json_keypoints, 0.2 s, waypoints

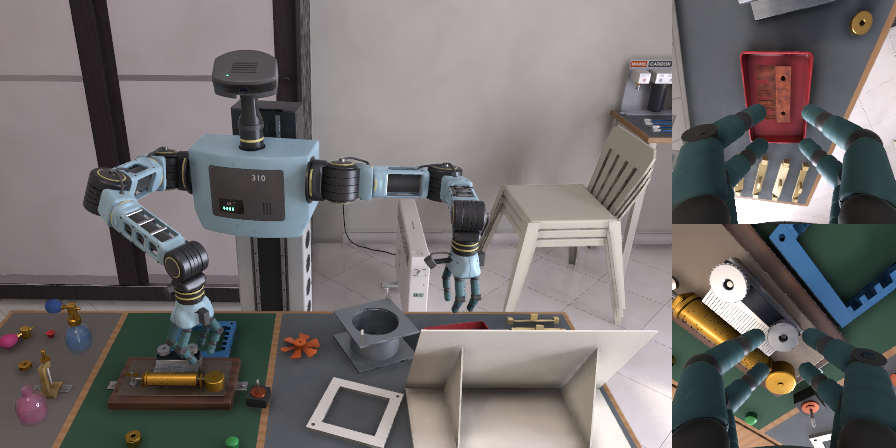R 511 -3 883, 0 0 -100, -84 55 0, 33, tips 18 -25 131, 19 24 131, -19 22 130, -19 -23 130. L 275 551 920, 0 0 -100, -94 -35 0, 31, tips 19 23 131, 19 -24 131, -19 -23 131, -19 23 131. Base. Camera 1536 478 1733, -88 -15 -45, -17 99 0
{"right": {"points": [510.5, -2.4, 1002.8, 532.6, -17.2, 882.8, 488.4, 11.7, 882.7], "thumb": [18.3, -24.7, 131.3], "index": [18.6, 24.2, 131.0], "middle": [-18.6, 22.3, 130.3], "ring": [-18.6, -22.6, 130.4]}, "left": {"points": [275.3, 551.0, 1039.6, 251.1, 542.3, 919.6, 298.8, 560.2, 919.5], "thumb": [18.6, 23.4, 131.3], "index": [18.6, -23.6, 130.9], "middle": [-18.6, -23.5, 131.0], "ring": [-18.6, 23.3, 131.2]}, "base": [0.0, 0.0, 0.000]}

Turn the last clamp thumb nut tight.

{"right": {"points": [499.6, 0.2, 1002.2, 525.8, 1.7, 882.2, 473.6, -2.1, 882.2], "thumb": [18.3, -24.8, 131.4], "index": [18.6, 24.0, 131.1], "middle": [-18.6, 23.9, 130.7], "ring": [-18.6, -23.9, 131.0]}, "left": {"points": [275.6, 550.9, 1039.6, 251.3, 542.2, 919.7, 299.0, 560.1, 919.6], "thumb": [18.6, 23.1, 131.3], "index": [18.6, -23.4, 131.3], "middle": [-18.6, -23.4, 130.9], "ring": [-18.6, 22.8, 131.1]}, "base": [0.1, 0.0, 0.000]}
